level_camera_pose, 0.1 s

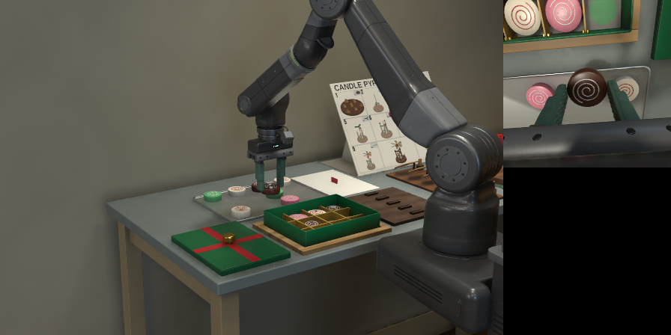R 44 595 1832, 0 100 0, -84 0 -54, 50. Base. Camera 685, 0 29 96, 100 1 0
R511649708500600500416500446050 B500500500

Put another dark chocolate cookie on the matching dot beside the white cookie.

R523649701500600500416500446048
